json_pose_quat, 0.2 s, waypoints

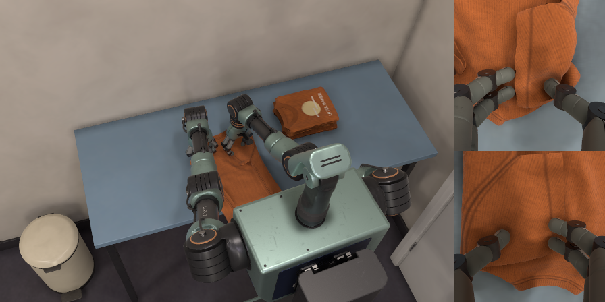R 624 -61 21, -1 4 -100, -24 97 4, 42, tips 0 -30 145, 12 29 146, -12 29 146. L 636 68 26, 0 -7 -100, -9 99 -7, 32, tips 0 25 145, 12 -24 147, -12 -24 147. Base. Camera -356 367 1616, 51 -20 -84, -36 -93 1
{"right": {"position": [0.624, -0.061, 0.021], "rotation": [0.002, 0.122, -0.992, -0.018], "gripper": 0.042, "thumb": [0.000, -0.030, 0.145], "index": [0.012, 0.029, 0.146], "middle": [-0.012, 0.029, 0.146]}, "left": {"position": [0.636, 0.068, 0.026], "rotation": [0.000, 0.043, -0.998, 0.036], "gripper": 0.032, "thumb": [0.000, 0.025, 0.145], "index": [0.012, -0.024, 0.147], "middle": [-0.012, -0.024, 0.147]}, "base": [0.000, 0.000, 0.000]}

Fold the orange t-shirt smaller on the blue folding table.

{"right": {"position": [0.625, -0.063, 0.019], "rotation": [0.002, 0.122, -0.992, -0.019], "gripper": 0.038, "thumb": [0.000, -0.027, 0.145], "index": [0.012, 0.026, 0.146], "middle": [-0.012, 0.026, 0.146]}, "left": {"position": [0.637, 0.069, 0.025], "rotation": [-0.002, 0.043, -0.999, 0.031], "gripper": 0.028, "thumb": [0.000, 0.022, 0.144], "index": [0.012, -0.021, 0.146], "middle": [-0.012, -0.021, 0.146]}}
